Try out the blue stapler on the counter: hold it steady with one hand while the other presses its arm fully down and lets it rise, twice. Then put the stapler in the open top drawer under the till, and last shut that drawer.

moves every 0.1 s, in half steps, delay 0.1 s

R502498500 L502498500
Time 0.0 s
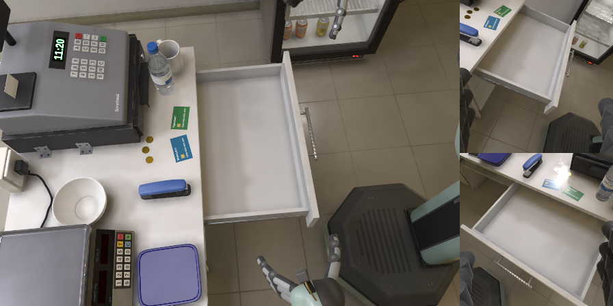C566 R543683425443568453436500577126t500425645i523574647m500574647r477574647e665631454 L525692277483559579592481534126t500576645i523426647m500426647r477426647e601680194

R495516491493510495500t500503500i500496500m500496500r500496500 L500500502497504508500t500496500i500504500m500504500r500504500
R481546478482524488500t500507500i500493500m500493500r500493500 L497504504495508521500t500492500i500508500m500508500r500508500e507494495
R467568464476534483500t500510500i500490500m500490500r500490500 L491508509494510529500t500490500i500510500m500510500r500510500
R454576451473540481500t500511500i500490500m500490500r500490500 L488512514492508533500t500489500i500510500m500510500r500510500
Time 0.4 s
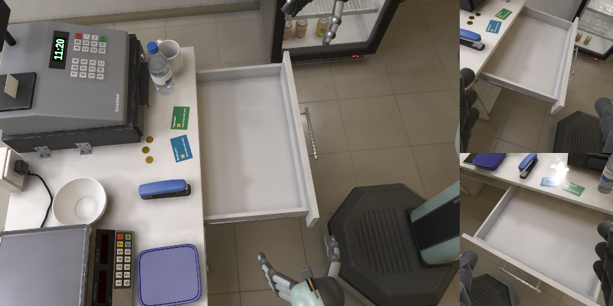C566 R539692421442567454449514585118t500431646i523566647m500566647r477566647e660635458 L524693278479559578595495530117t500569645i523434647m500434647r477434647e602679194

R449574446474540483500t500509499i500490499m500490499r500490499 L486514518490506532500t500491500i500510500m500510500r500510500
R447572444474538487500t500507499i500489499m500489499r500489499 L486514516490504532500t500492500i500510500m500510500r500510500
R447568444476538489500t500506500i500489500m500489500r500489500 L486512516488504530500t500494500i500504500m500504500r500504500
R448566442476536489500t500506500i500489500m500489500r500489500 L488512516487502528500t500494500i500504500m500504500r500504500
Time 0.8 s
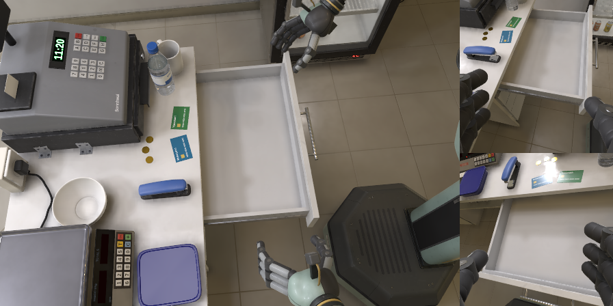C566 R527708409437566459478536591095t500440645i523553646m500553646r477553646e643646466 L520696282468560574595520525097t500559646i523445647m500445647r477445647e602681193

R453556449481530490500t500507500i500494500m500494500r500494500 L490510513491500523500t500501500
R463544458485524494500t500508500i500495500m500495500r500495500 L491510511492500517500t500489501i500509500m500509500r500509500
R470534467487520496500t500509500 L491508509494500513500t500501499i500501500m500501500r500501500
R468534468487520496500t500504500i500495500m500495500r500495500e433658498 L493508509494498515500t500498499
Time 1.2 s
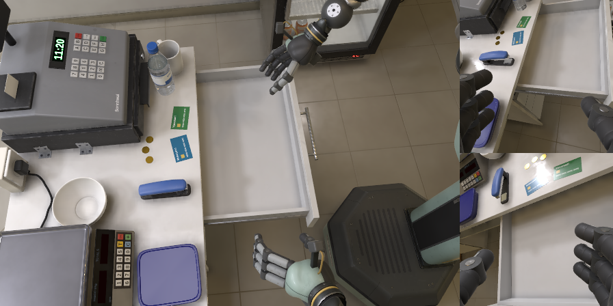C566 R517719399433565463498548588081t500448645i523546647m500546647r477546647e627669470 L517699285460559570591534523086t500554646i523450647m500450647r477450647e602683193

R461538461487520496500t500499500i500499500m500499500r500499500e423674477 L491510511492496515500
R455536449488520498500t500500499 L488512514492496515500
R453540443490520497500t500504499 L486512516492494513500
R448536438490518499500t500512500i500495500m500495500r500495500 L488514516494492513500
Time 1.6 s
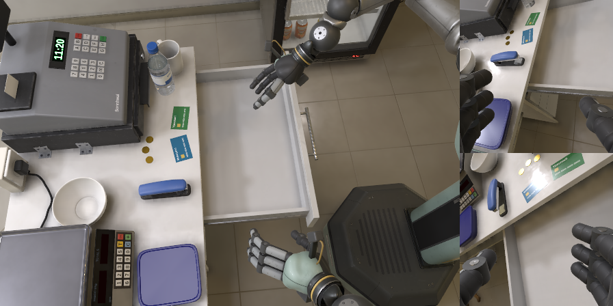C566 R507728390430563468513556582077t500449645i523545647m500545647r477545647e610700462 L514702288451559565586545523090t500555645i523447647m500447647r477447647e601684194

R446530440492516501500t500503500i500501500m500501500r500501500 L486512514495490511500
R448526440496516502500 L488514516495488509500
R446518442500512502500 L486512518497484506500
R446514442502508504500 L486512518499484504500
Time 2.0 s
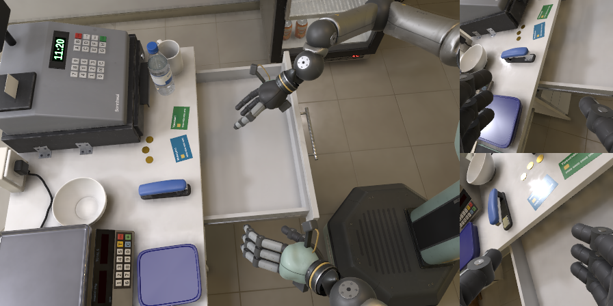C566 R495734377426562473521559578074t500454645i523545647m500545647r477545647e596713449 L510705291442557558580552530090t500555645i523447647m500447647r477447647e598686197

R449508444505506505500 L486512516500482502500
R448504442507504507500 L488514516504480501500
R446496442511502509500 L488514516506478499500
R449494444515500508500 L486514518508476499500
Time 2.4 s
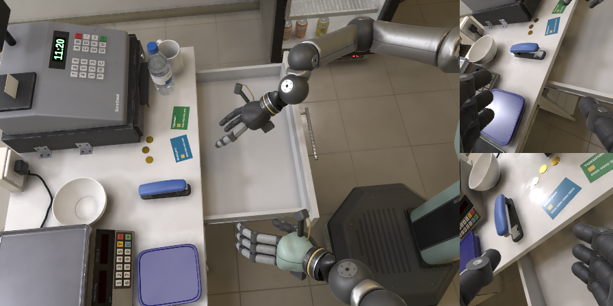C566 R484736367423560478522556580075t500453645i523545647m500545647r477545647e587717439 L507708294435556551576552540090t500555645i523447647m500447647r477447647e596688199

R449488444517498508500 L486512518512474497500
R447482444521496507500 L486512518514472496500e478510521
R446476442523494509500 L486512518516470496500
R449476444525492509500 L486512518518472496500
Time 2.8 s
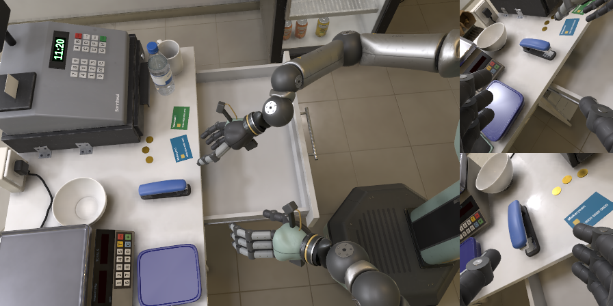C566 R470733353420558486516543589075t500453645i523545647m500545647r477545647e572715423 L502711298426553541565544562090t500555645i523447647m500447647r477447647e590691205

R451472446527490507500e452470437 L486514518517472494500e475560543
R453470447529490506500e452456441 L486512518520470496500e477616573
R460466455531486506500e454434453 L488510516522472495500e490644594
R465458462533484506500e457416463 L491508511523472493500e499638607
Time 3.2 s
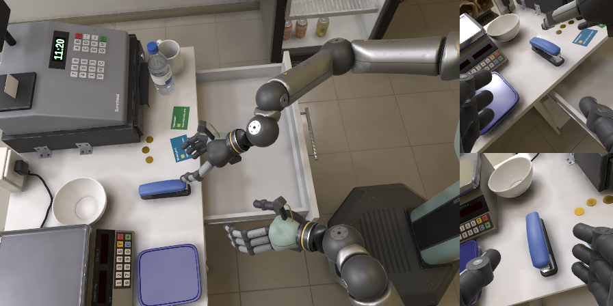C566 R459727342418557492506523597075t500453645i523545647m500545647r477545647e562705411 L499714302420551533552530580090t500555645i523447647m500447647r477447647e586712218

R476452473535482506500e466412470 L495506509525474493500e509614608
R486450482535480506500e473414475 L497504506527476493500e515594601
R493462491525486503500e484440484 L500502502519484494500e513558569
R500484498
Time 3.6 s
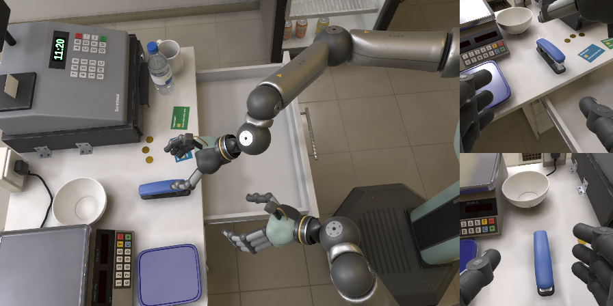C566 R455718337417555494494501600075t500453645i523545647m500545647r477545647e557690406 L497715303418550529540513591090t500555645i523447647m500447647r477447647e588729235

R502498500
hold
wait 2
R504496500
R506496499 L504494501e500506512
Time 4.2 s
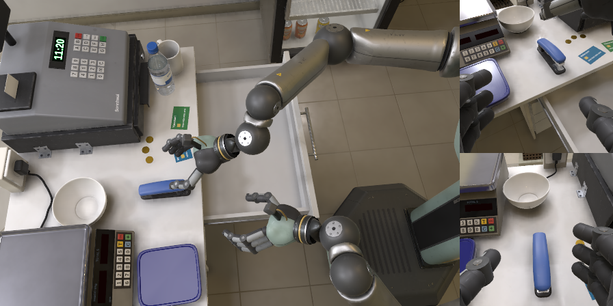C566 R455718337417556495493500600075t500453645i523545647m500545647r477545647e556687405 L497715303418550528539512591090t500555645i523447647m500447647r477447647e588731239

Le500508514
hold
L504498500500498500500
hold
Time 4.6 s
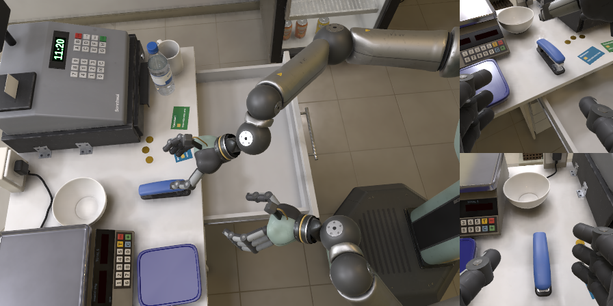C566 R455717337417556494493500600075t500453645i523545647m500545647r477545647e556687405 L497715303418550528539512591090t500555645i523447647m500447647r477447647e588732241

R502498502
R502508502e500508498 L502508500e500510498
R502524500e500524498 L502524500e500526498
R502538500e500540498 L502540500e504540498
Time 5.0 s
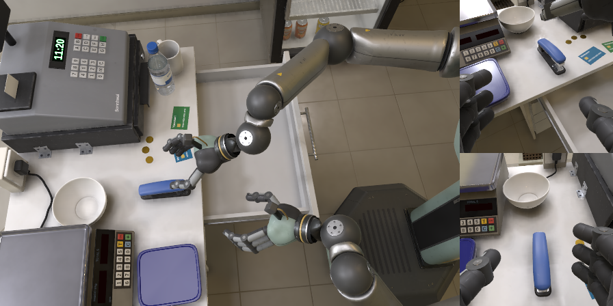C566 R455719338417556494493500600075t500453645i523545647m500545647r477545647e556690406 L498717303418550528538512592090t500555645i523447647m500447647r477447647e588735240

R502548500e500544498 L502548500e509548495
R502546500e500542500 L502544500e507546495
R504540500e500540498 L504538501e502542498
R504536500e500540498 L504536501e500540500
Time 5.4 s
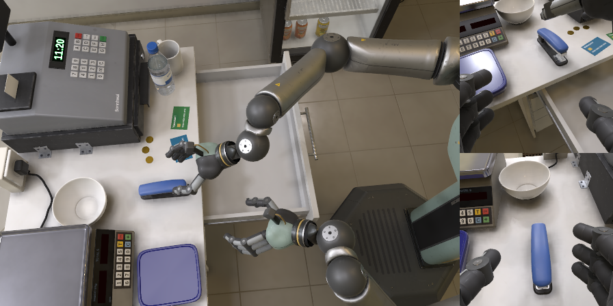C566 R455729338417556495493500600075t500453645i523545647m500545647r477545647e556697406 L497726303418550528538512592090t500555645i523447647m500447647r477447647e590743240

R502536502e500540498 L504536500e500540500
R502530500e500536496 L502530500e496534500
R502518500e497530494 L502518500e488524503
hold
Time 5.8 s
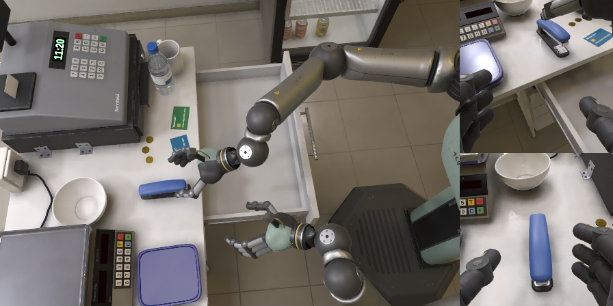C566 R455737337417556494493500600075t500453645i523545647m500545647r477545647e556707406 L498735303418550528538512592090t500555645i523447647m500447647r477447647e589752240

hold
hold
hold
hold
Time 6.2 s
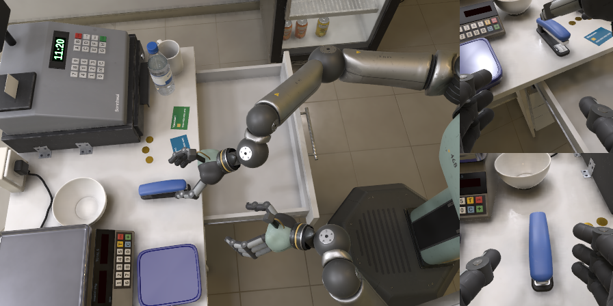C566 R455737338417556494493500600075t500453645i523545647m500545647r477545647e556707406 L498735303418550528538512592090t500555645i523447647m500447647r477447647e588752240

R494516501500498500500t500503500i500496500m500496500r500496500e498494502 L500498500
R486532502500498502500t500506500i500493500m500493500r500493500e499492504 L496496500
R476548503t500509500i500495500m500495500r500495500e496488499 L494496501
R472558501498498502500t500505500i500495500m500495500r500495500e497484488 L492496499
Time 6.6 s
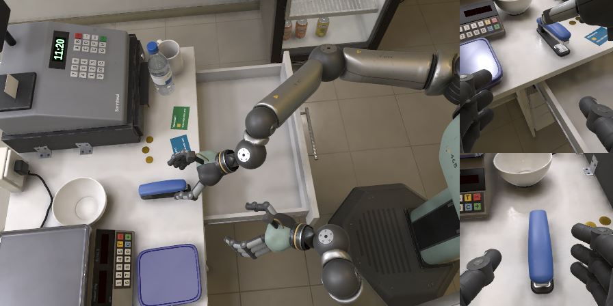C566 R453742338417555494492500600068t500456645i523541647m500541647r477541647e556705406 L497735303418550528538512592090t500555645i523447647m500447647r477447647e588752241

R476552499t500505500i500495500m500495500r500495500e496486482 L494498499
R482538498t500501500i500499500m500499500r500499500e495494478 L496498499
R488526498t500509499i500496500m500496500r500496500e495494478 L498496500498500502500
R492516499t500501500i500499500m500499500r500499500e496498484
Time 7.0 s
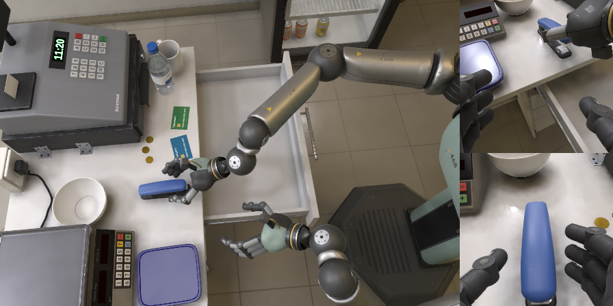C566 R447753338416554493492500600059t500461645i523538647m500538647r477538647e555703403 L495735302418550528538512592090t500555645i523447647m500447647r477447647e587751240

R496506500t500503500i500498500m500498500r500498500e499502488 L502496500
Rt500499500e499500492
hold
R504498500i500499500m500499500r500499500
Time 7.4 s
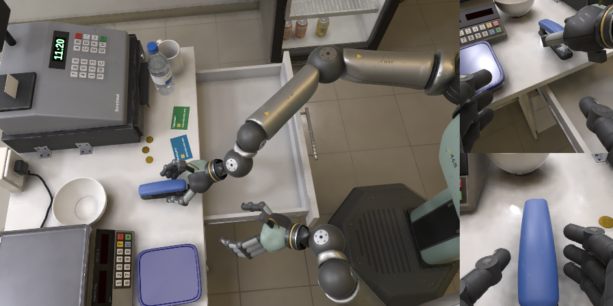C566 R446755338416554493491500600055t500464645i523536647m500536647r477536647e555702402 L495734302418550528538513592090t500555645i523447647m500447647r477447647e588751240

Rt500502500i500498500m500498500r500498500
Rt500505500i500495500m500495500r500495500
Rt500509500i500492500m500492500r500492500
Rt500511500i500489500m500489500r500489500
Rt500512500i500488500m500488500r500488500
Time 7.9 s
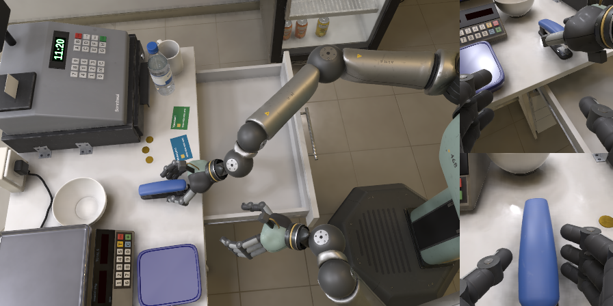C566 R446755337416554493491500600047t500467645i523532647m500532647r477532647e555702402 L495734302418550528538513592090t500555645i523447647m500447647r477447647e588751240

Rt500507498i500496499m500496499r500496499
Rt500517494i500492497m500491497r500492497
Rt500520492i500491497m500489496r500491497
Rm500488497
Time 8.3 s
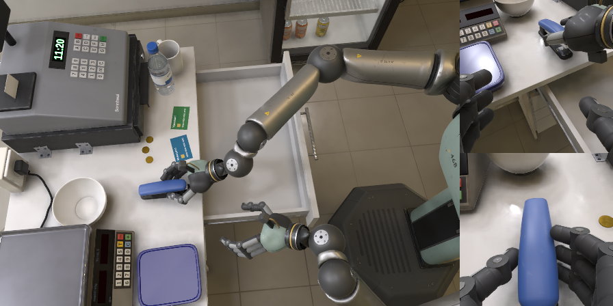C566 R446755338416554493491500600030t500478643i523522645m500525646r477521645e555702402 L495734302418550528538513592090t500555645i523447647m500447647r477447647e588751240

R512496502500496500500t500517494i500489498m500484496r500493499
R523496507500492500500i500488497m500483495
R536496514500486500500t500515495r500496499
R544496515500482500500m500483495
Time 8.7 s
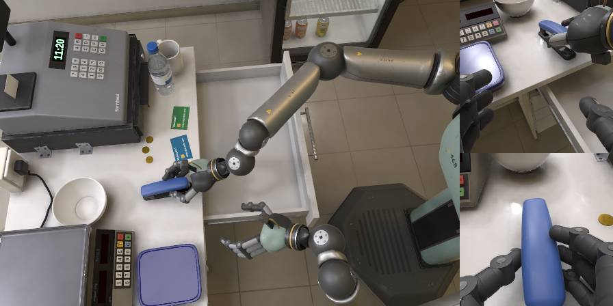C566 R448755338417554490489500599028t500480643i523522646m500526647r477516645e555702405 L495734302418550528538513592090t500555645i523447647m500447647r477447647e588751240

R540496513500486500500t500514496i500490497m500484496r500498500
R529498508500490500500t500512496i500491497m500486496r500499500
R516498502t500511496r500501500
Rt500510497i500492498m500488497
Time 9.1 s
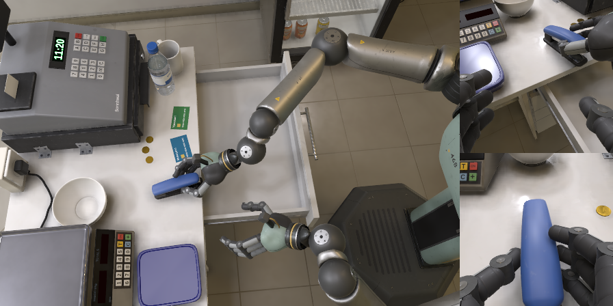C566 R456755341418554482478500598028t500479644i523521646m500525647r477515645e559701416 L495734303418550528538513592090t500555645i523447647m500447647r477447647e588751240

Rt500509497i500493498 L502498500
R502498500
Rt500506498i500495499m500491498
Rt500502499i500498499m500497499
Rt500499500i500501500m500501500
Rr500501500
Ri500502500m500501500
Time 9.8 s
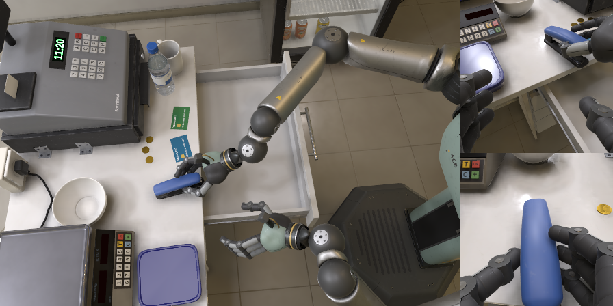C566 R457755341418554481478500597031t500477644i523522646m500526647r477517645e559701416 L495734303418550528538513592090t500555645i523447647m500447647r477447647e588751240

Rt500499500m500501500r500502500
R502496500t500497500i500504500m500503500r500504500
Rt500492500i500507500m500507499r500511500
Rt500488500i500510500m500509499r500515501
Rt500490501m500506500
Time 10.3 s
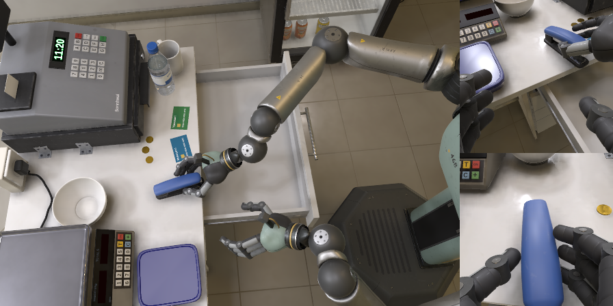C566 R457754341418554481478500597040t500473644i523527646m500531647r477524645e559701416 L495734303418550528538513592090t500555645i523447647m500447647r477447647e588751240

Rm500502500r500507501
Rm500499500r500503501
hold
Ri500501501
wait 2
L500498502
R498496498501498496500 L492500513e499508522
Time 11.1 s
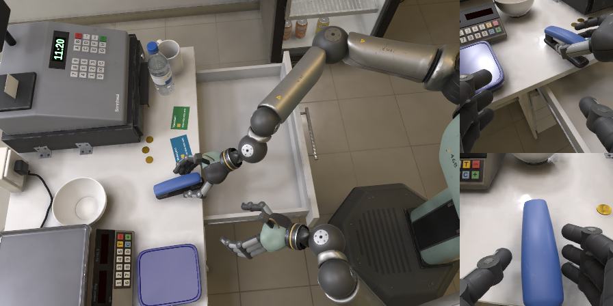C566 R457755341418554481478500597052t500465645i523534647m500534647r477534647e559701416 L495734303418550528538513592090t500555645i523447647m500447647r477447647e588751240

R492496497503498492500 L479504527e497514541
R479496497504500485500 L467508542e496514549
R471498494505500477500 L460510551e496508547
R465496490506500471500 L459510556502500500500e490498535
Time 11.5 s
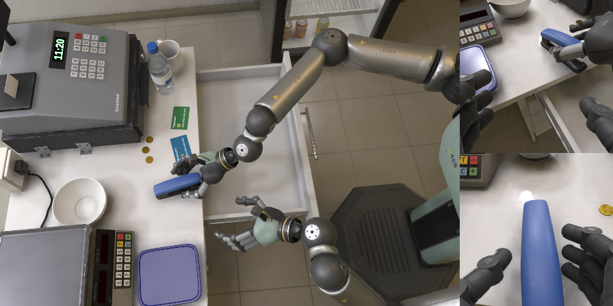C566 R453755340423562482477500597052t500465645i523534647m500534647r477534647e556699409 L488736310418550528538513591090t500555645i523447647m500447647r477447647e587754251

R463498491508500469500 L460510551
R468502490507500473500e481470381 L469506540
R475506491505500479500e491474380 L479502527500498502500
R475504495504502485500e500486369 L485502522
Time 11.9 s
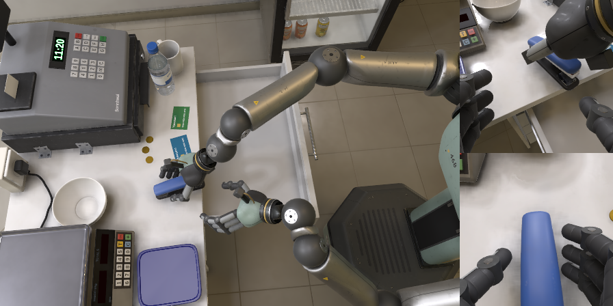C566 R445756338438577485476500597052t500465645i523534647m500534647r477534647e553693385 L480739320418550528538512592090t500555645i523447647m500447647r477447647e583751254

R484514498503502490500e506508374 L488500518
R490514499501502494500e516522383 L493502511
R488496498500502500500 L497498508
R485488494 L497500506
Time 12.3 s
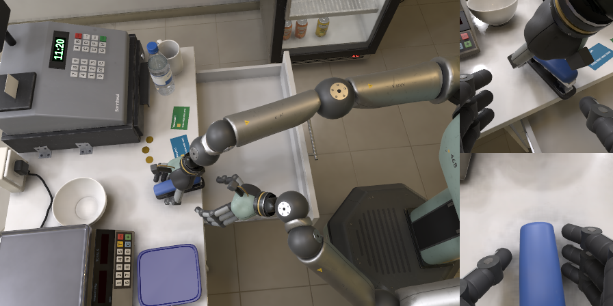C566 R441758337444582486476500597052t500465645i523534647m500534647r477533646e554693367 L478739323418550527538512592090t500555645i523447647m500447647r477447647e582749254

R492496501502500500500e503510490 L497500506
R503506508e499506504 L499498506
Re500508502
R507500505500502500500
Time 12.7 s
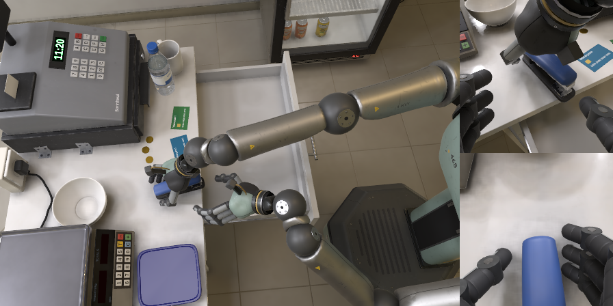C566 R438758336444582486476500597052t500465645i523534647m500534647r477534647e556695360 L476739324418550527538512592090t500555645i523447647m500447647r477447647e581748254

hold
R508498501500500500500
hold
hold
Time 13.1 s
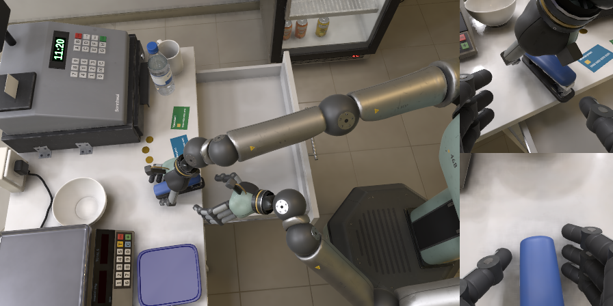C566 R438758336445582487477500597052t500465645i523534647m500534647r477534647e556696360 L476739324418550527538512592090t500555645i523447647m500447647r477447647e581748254

hold
L502500500
hold
hold
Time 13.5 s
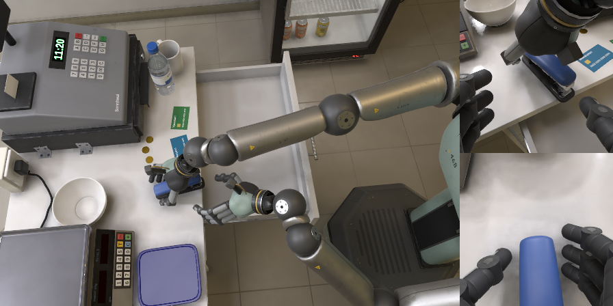C566 R438758336445582487477500597052t500465645i523534647m500534647r477534647e556696360 L476739324418550527538512592090t500555645i523447647m500447647r477447647e581749254

hold
Rt500504500i500496500m500497500r500497500 L492500503
Rt500507500i500492500m500493500r500493500 L483502506
Rt500510500i500489500m500490500r500490500 L475504509
Rt500512500i500488500m500488500r500488500 L469504510
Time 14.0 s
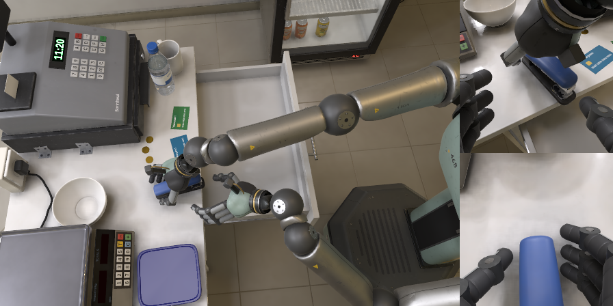C566 R438758336445582487477500597044t500468645i523530647m500531647r477530647e556696360 L474740325418550527538512592090t500555645i523447647m500447647r477447647e580747255

Rt500513500i500488500m500488500r500488500 L465504510
Rt500506500i500494500m500490500r500501500 L465506510
Rt500501500i500494500m500495500 L465506510500500500500
Rt500508497i500496498m500497499r500494498 L469506512
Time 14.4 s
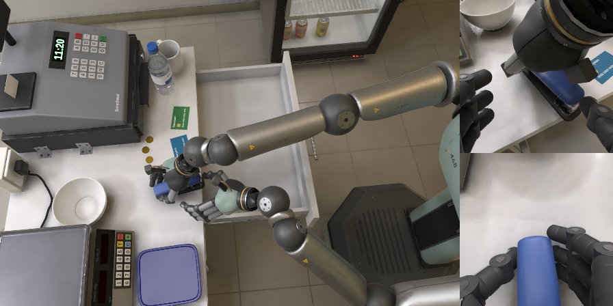C566 R438758337444582487477500597025t500477646i523519647m500520647r477524647e556696360 L465742327418550527538512592090t500555645i523447647m500447647r477447647e576742258

Rt500520492i500490496m500491497r500486497 L473504509
Rt500531485i500485494m500485494r500481495 L479504507
Rt500532483i500483493m500483493r500482494 L487502506
Rt500531484i500483493m500482493 L492502503
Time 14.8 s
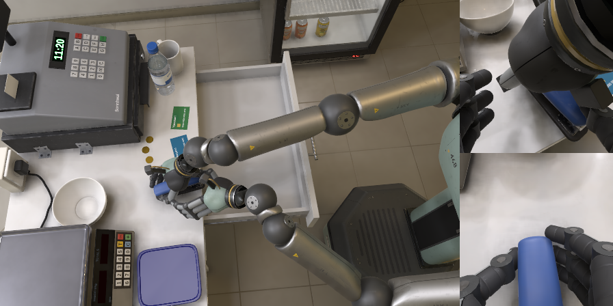C566 R438758336444582487477500597022t500480645i523518647m500520647r477521646e556696360 L460743329418550527538512592090t500555645i523447647m500447647r477447647e574740260

Ri500483493m500480492
Rt500529485 L500498500
hold
hold
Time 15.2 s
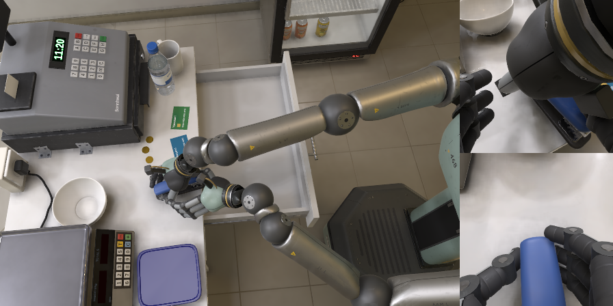C566 R438758336445582487476499597022t500481644i523517646m500520647r477520646e556696360 L458744330418550527538512592090t500555645i523447647m500447647r477447647e574739261

L504512501e498496496
L506526501498500500500
L506534497
L506542499
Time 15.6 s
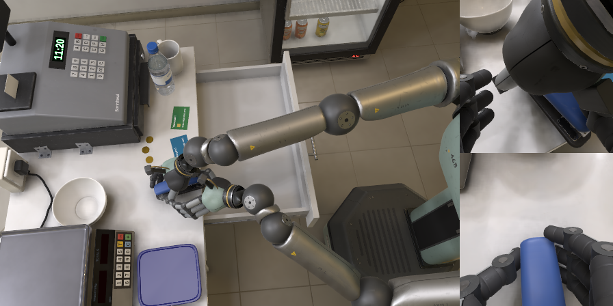C566 R438758336445582487476500597022t500481644i523516646m500520647r477520646e556696360 L459746330418549528538511592090t500555645i523447647m500447647r477447647e574740260

L504546500
Ri500487495m500479491 L504548500
L504546498
L503548496t500499501
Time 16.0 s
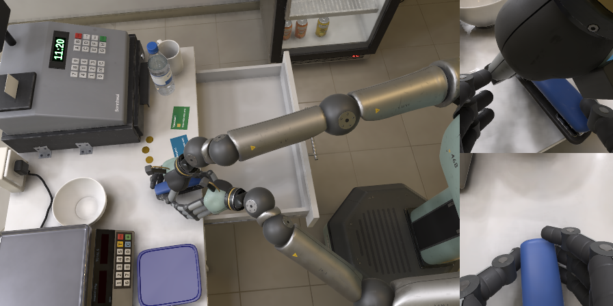C566 R439758336444582487476499597022t500481644i523514645m500520647r477520646e556696360 L459750330417548529538509592091t500555644i523447647m500447647r477447647e576742259

L501548496t500499501
Ri500489496r500484495 Li500501500
hold
hold
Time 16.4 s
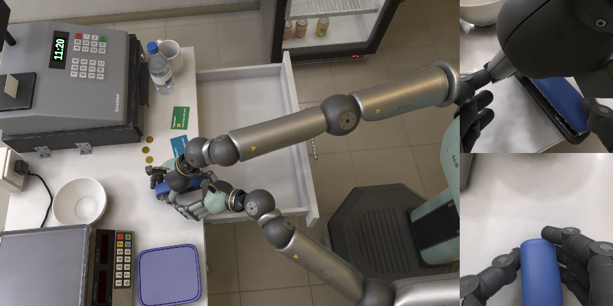C566 R439758336444582487476499597022t500481644i523514646m500520647r477520646e556696360 L459750330417547531538506592090t500555644i523447647m500447647r477447647e576743259

L501530496t500498501
L500514496
L498494496e488480501
L498474496e484474502
L498472496
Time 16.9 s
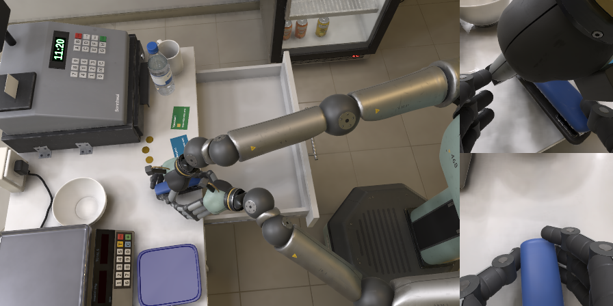C566 R439758336444582487476499597022t500481644i523514646m500520647r477520646e556696360 L459748330418549529538508592091t500556645i523447647m500447647r477447647e575741260

L498472498
L500480498t500496501
L502492500t500498500
Rt500528486i500487494m500478490 L504510500t500500499
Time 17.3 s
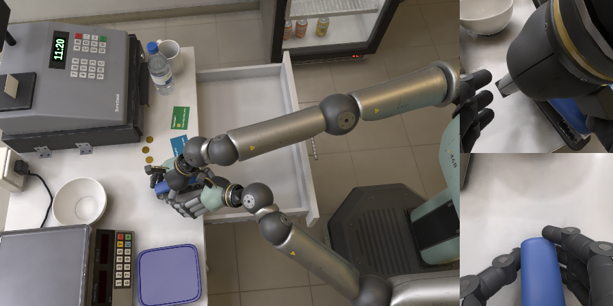C566 R439758337445583487476499597022t500481644i523515647m500521647r477520646e556696360 L458743330418550527538512592089t500554645i523447647m500447647r477447647e573738261

L506526499
L506536499t500502500
L506544499t500502500
L504548500
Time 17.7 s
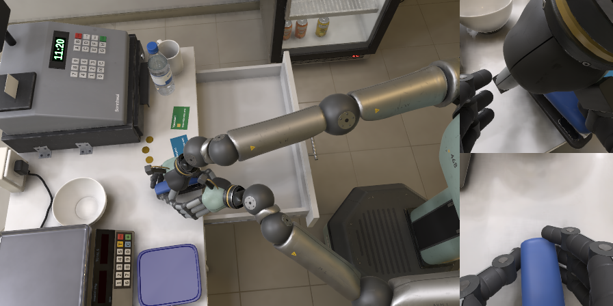C566 R439758337445583487476499597022t500481644i523514646m500521647r477520646e556696360 L459746330418550528538512592089t500553645i523447647m500447647r477447647e575740260

Ri500489496 L502548502
L502548500
L504554498t500502501e501502496
L503548496
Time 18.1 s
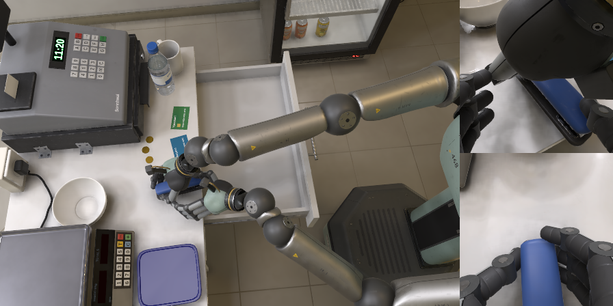C566 R439758336445582487476499597022t500481644i523513646m500521647r477520646e556696360 L459750330417548530538508592090t500555644i523447647m500447647r477447647e576742259

L501548496
hold
Lt500500501
L502546498
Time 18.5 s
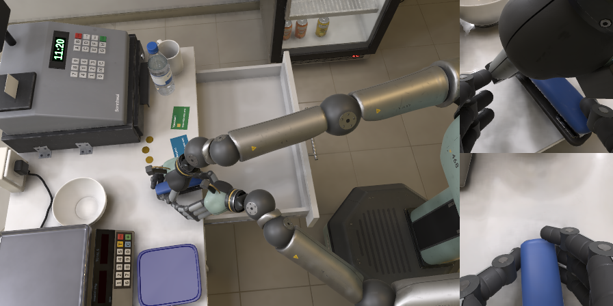C566 R439758336444582487476499597022t500481644i523513646m500521647r477520646e556696360 L460750330417547531538506592091t500555645i523447647m500447647r477447647e576742259

Le510518519
Le521536538
Ri500491496m500477489 L502546500t500499501e524538545
Le524534547
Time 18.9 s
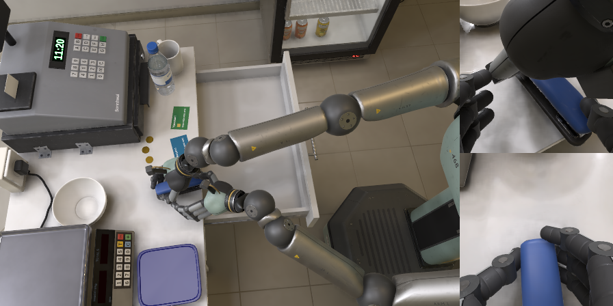C566 R439758336444582487476499597022t500481644i523513646m500521647r477520646e556696360 L460750330417547531538506592091t500556645i523447647m500447647r477447647e578746263

Le524528547
Lt500499501e524524547
Le524520547
L502544500e522516548
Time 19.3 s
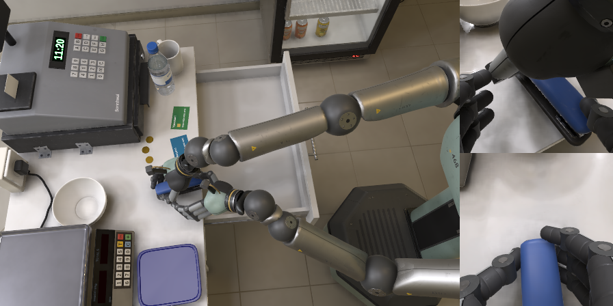C566 R439758336444582487476499597022t500481644i523513646m500520647r477520646e556696360 L460750330417547531538507592091t500555645i523447647m500447647r477447647e585754278

L502540500e517510540
L500526498t500498501e504500520
L498508498
L496488497
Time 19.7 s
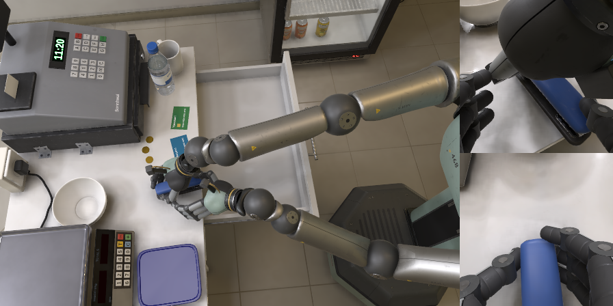C566 R439758336445582487476499597022t500481644i523513646m500520647r477520646e556696360 L459749330418549529538508592091t500555645i523447647m500447647r477447647e587754285

L496472499
L498468498
L503468496
L521480491
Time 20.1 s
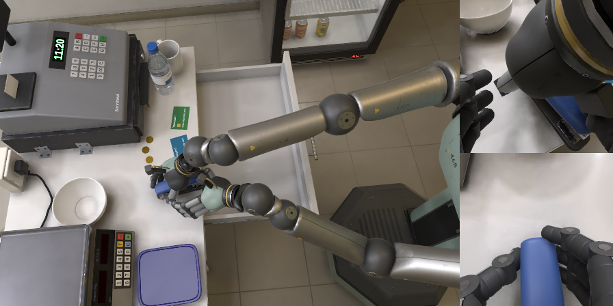C566 R439758337445583487476499597022t500481644i523514646m500520646r477520645e556696360 L459744330418550528538511592090t500555646i523447647m500447647r477447647e585751285

L544490484t500500499
L573494475
R508494501e497492510 L597492468
R516474502e494464533 L601486467
